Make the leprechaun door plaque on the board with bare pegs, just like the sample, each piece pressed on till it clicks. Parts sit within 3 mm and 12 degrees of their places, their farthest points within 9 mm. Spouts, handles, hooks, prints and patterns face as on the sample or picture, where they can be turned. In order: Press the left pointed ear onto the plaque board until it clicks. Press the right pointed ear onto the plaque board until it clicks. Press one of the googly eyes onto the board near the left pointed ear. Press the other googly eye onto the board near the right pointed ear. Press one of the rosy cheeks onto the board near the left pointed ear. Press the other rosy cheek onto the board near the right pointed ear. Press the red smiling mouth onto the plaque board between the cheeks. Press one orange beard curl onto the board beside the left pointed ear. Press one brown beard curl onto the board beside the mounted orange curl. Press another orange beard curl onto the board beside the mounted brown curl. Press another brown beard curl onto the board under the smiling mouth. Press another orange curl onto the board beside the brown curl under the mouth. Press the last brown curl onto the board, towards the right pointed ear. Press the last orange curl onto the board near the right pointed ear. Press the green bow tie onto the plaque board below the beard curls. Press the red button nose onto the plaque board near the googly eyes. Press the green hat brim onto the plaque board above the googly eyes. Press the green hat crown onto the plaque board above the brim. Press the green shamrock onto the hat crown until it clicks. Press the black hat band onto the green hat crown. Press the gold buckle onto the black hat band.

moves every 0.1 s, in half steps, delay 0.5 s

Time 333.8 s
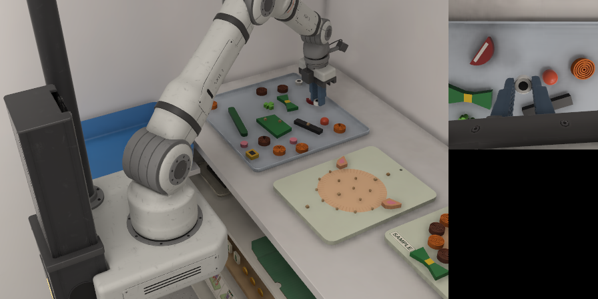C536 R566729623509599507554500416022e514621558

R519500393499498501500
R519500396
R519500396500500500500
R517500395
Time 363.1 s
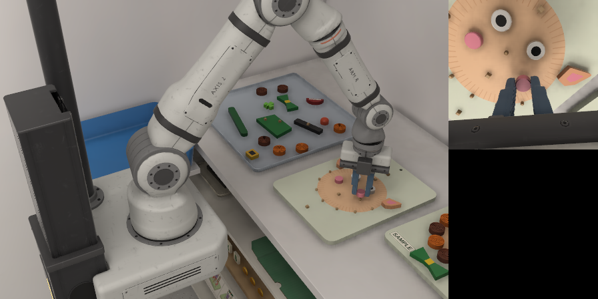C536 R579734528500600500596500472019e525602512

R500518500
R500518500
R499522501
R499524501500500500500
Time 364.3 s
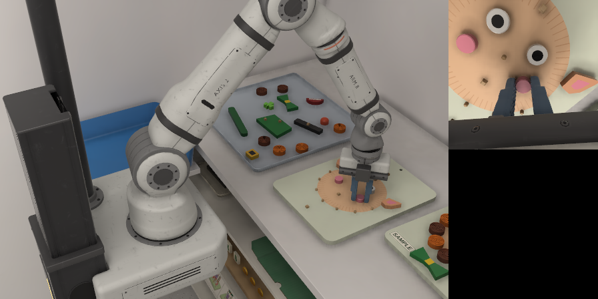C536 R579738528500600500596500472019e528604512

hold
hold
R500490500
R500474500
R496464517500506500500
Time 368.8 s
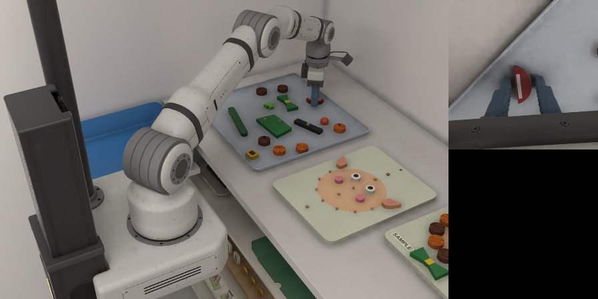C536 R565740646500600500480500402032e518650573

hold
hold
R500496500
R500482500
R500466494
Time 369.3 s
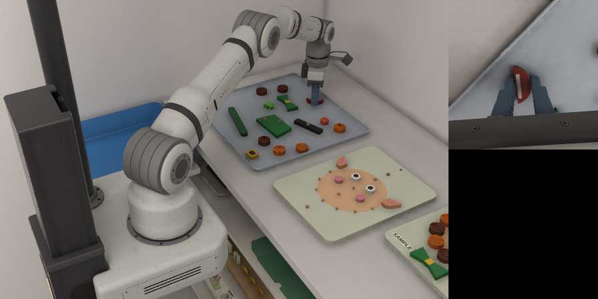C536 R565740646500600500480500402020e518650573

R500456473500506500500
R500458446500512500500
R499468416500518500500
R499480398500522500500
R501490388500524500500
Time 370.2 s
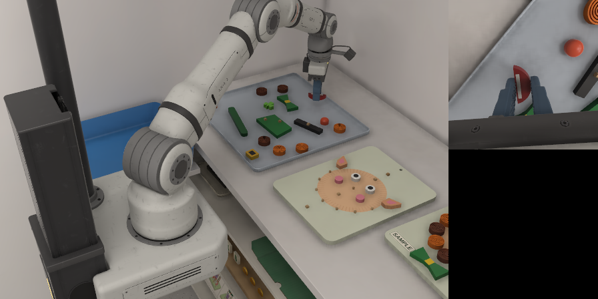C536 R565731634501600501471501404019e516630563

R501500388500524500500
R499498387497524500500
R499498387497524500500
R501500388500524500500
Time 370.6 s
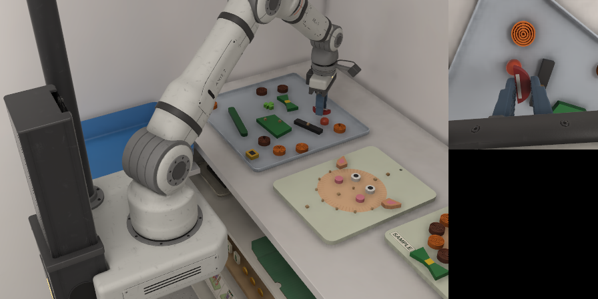C536 R566730610500600501455501411019e516616551

R501500388500524500500
R501500388499524501500
R501500388499524501500
R501500388499524499500
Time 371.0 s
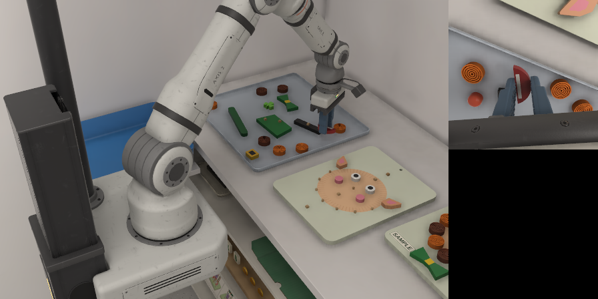C536 R566730587500600501440501420019e516607539

R501500388499524499500
R499504398499524501500
R501508412499522501500
R501514436497518500500
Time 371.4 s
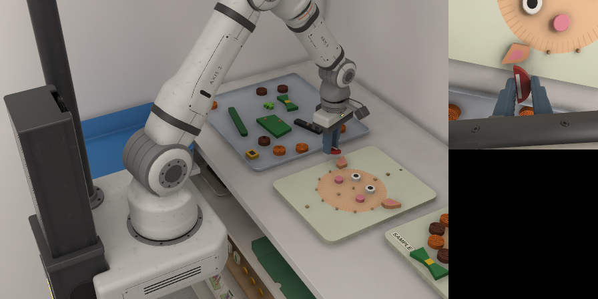C536 R566730566500600501428501430019e516602530

R500514459499512499500
R499508482500506500500
hold
R500500500
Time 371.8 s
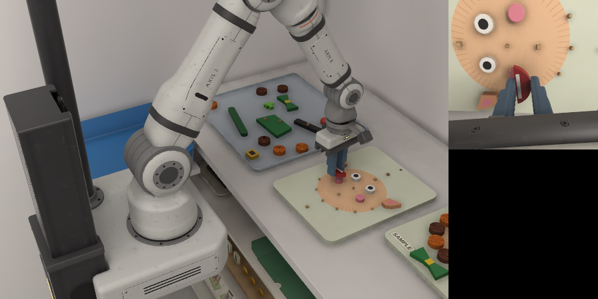C536 R566731541500600501416501446019e517598516

hold
R500502500
R501506501
R503512500
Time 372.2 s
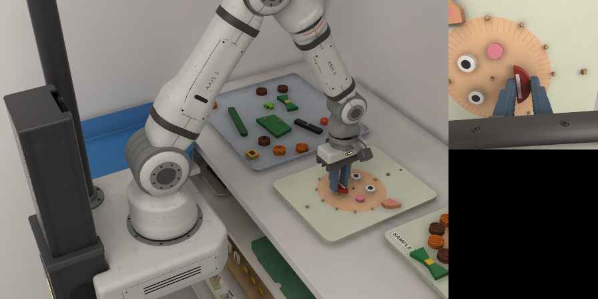C536 R567733534501600500412501452019e518598514

R503514500
R501514499
R500510500
R500510500
R500514500
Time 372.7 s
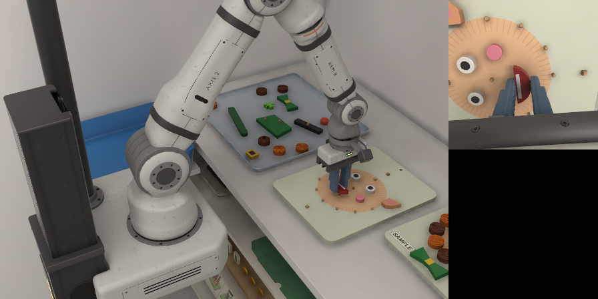C536 R567734534500600500412501452019e519599515

R500518500
R500518500
R500524500
R500526500
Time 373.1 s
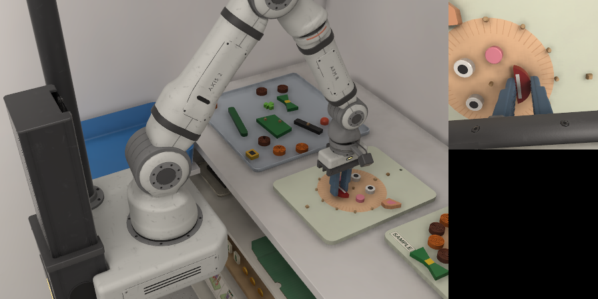C536 R567737534500600500412500452019e521600515

R500524500
R500512500
R500502500
R500500500
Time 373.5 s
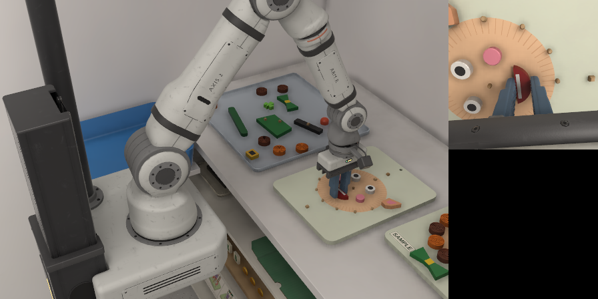C536 R567738534501600501412501452019e522601516

hold
hold
R500500500500500500510
R500500500500500500506
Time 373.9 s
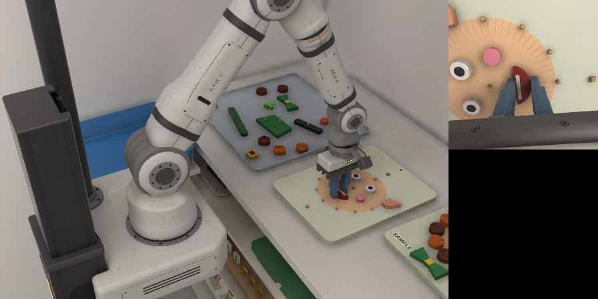C536 R567739534501600501412501452019e522601516

hold
hold
R500490500
R500472500
R491464511500490500500
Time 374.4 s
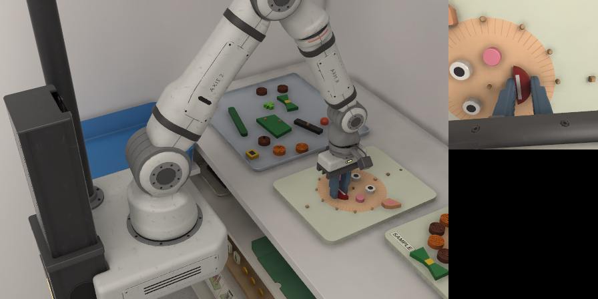C536 R567739534500600500412501452023e522601516

R477466532500470500500
R462476556500446500521
R453486573500426500500
R447492581500414500500
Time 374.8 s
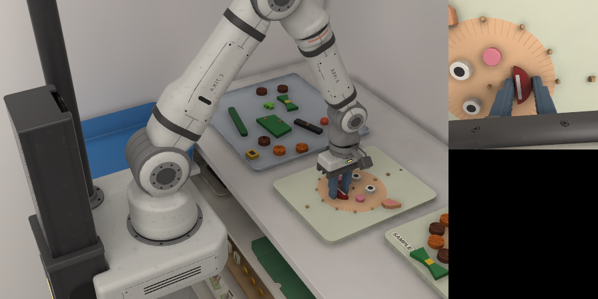C536 R567737534500600500412500452025e520599515

R445498583500412500500
R445500583500412500500
R445500583500412500500
R445500583501412501500
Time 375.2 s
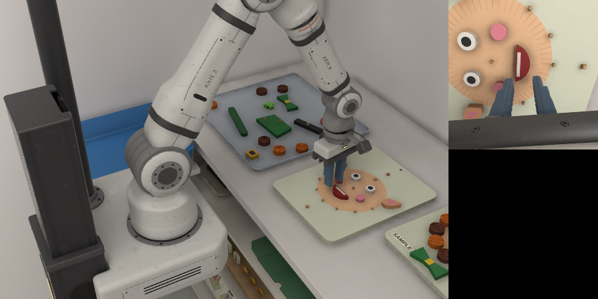C536 R562731542501600500428501430028e513596519

R445500583501412501500
R447502578501412501500
R452504571500414500500
R462508556500424500500
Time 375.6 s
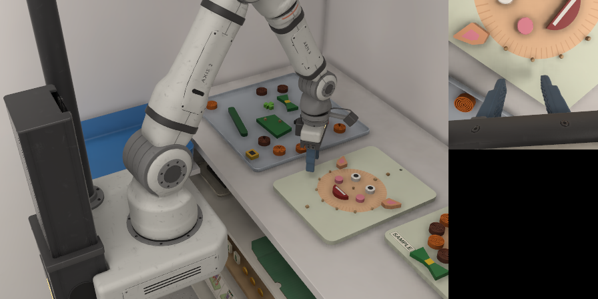C536 R552731557501600500476500403046e509596525

R474508540501444501500
R485508522501468501500
R494504508500486500500
hold
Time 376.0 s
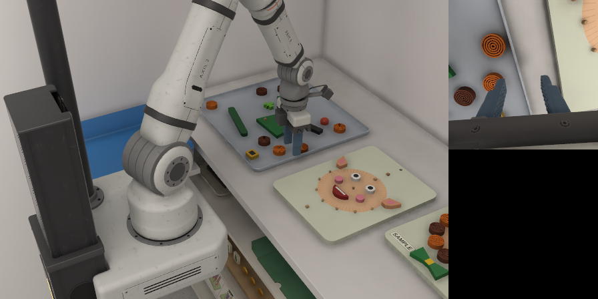C536 R540731574500600500539500408046e503597534

hold
hold
hold
R501518501
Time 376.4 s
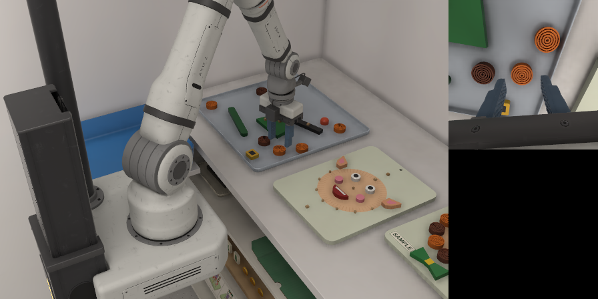C536 R534732583500600500574500433046e501599540

R503536500
R503540500
R500528500
R499516499
R499510499
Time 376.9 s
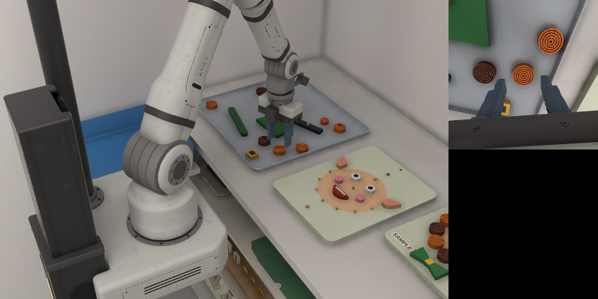C536 R534733583500600500574500433046e501599540

R500504500
hold
R500498500500502500460
R500500500500502500460
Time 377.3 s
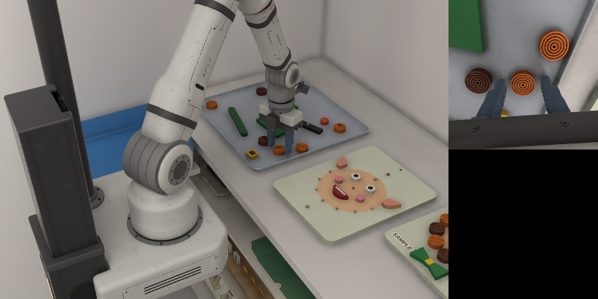C536 R534740583500600500574500433046e504603544

R500500500500500500460
R500500500500500500460
hold
hold
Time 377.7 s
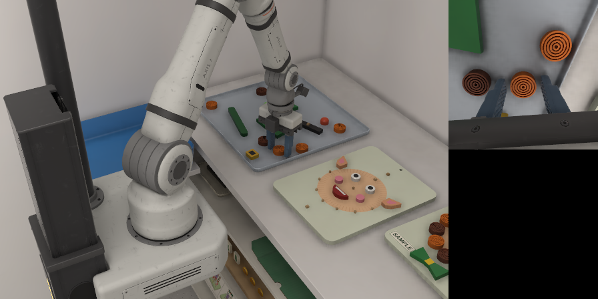C536 R534741583500600500574500433046e504603544

R500496500
R500482500
R503466497500498500500
R518456484500494500500
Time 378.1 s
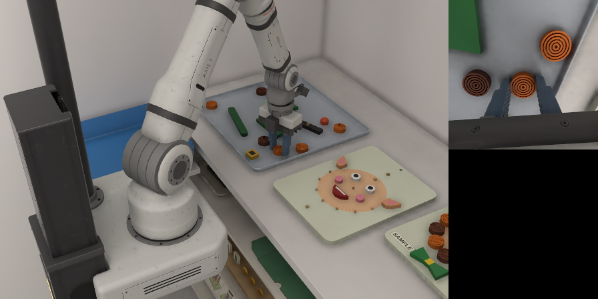C536 R534741583500600500574500432032e504603544

R538458465500490500500
R560470447500486500500
R574482435500484500500
R581492429500482500500
R581500429500482500500
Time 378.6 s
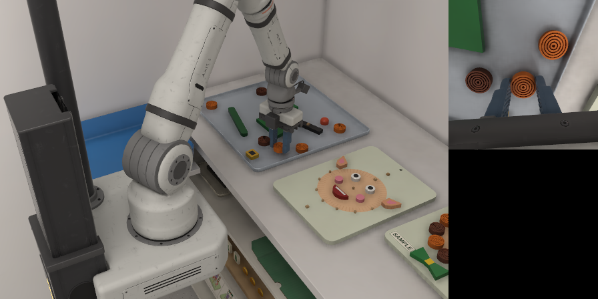C536 R534737583500600500574500433032e503601542

R575506434499482499500
R565510443499482499500
R547512460499484499500
R529514473500490500500
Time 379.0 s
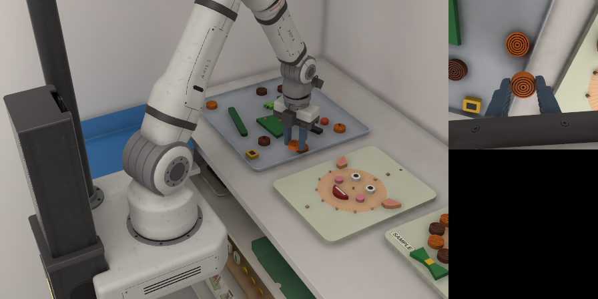C536 R548730571500600501581500441032e508598532

R515510489
hold
hold
hold
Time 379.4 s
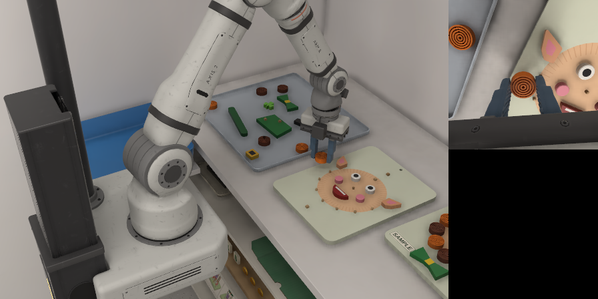C536 R563732558500600501588500452032e516600526

R497506500
R497512500
R499514501
R499512501
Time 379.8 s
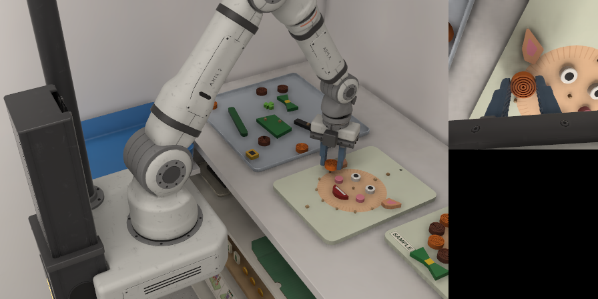C536 R565733556500600501589500455032e518601526

R500510500
R499510499
R500514500
R500518500
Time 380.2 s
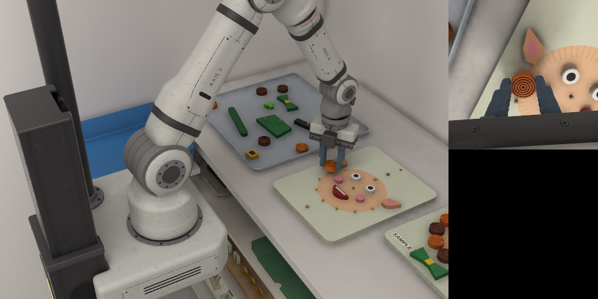C536 R565735556500600501589500455032e518602527

R500520500
R500524500500500500500
R500526500
R500524500
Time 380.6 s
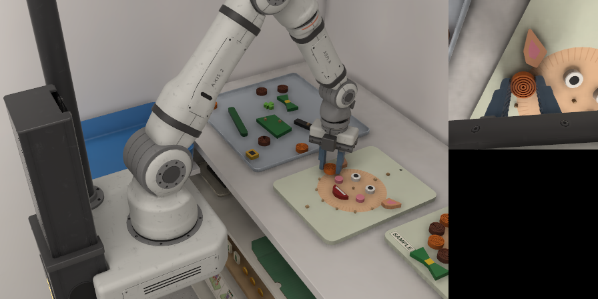C536 R565737556500600501589500455032e520604528

R500512500
R500500500
R500498500
hold
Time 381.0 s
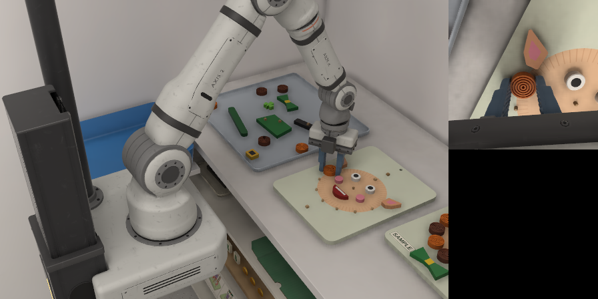C536 R565738556501600501589500455032e520604528

hold
R500498500500500500510
R500498500500500500507
hold
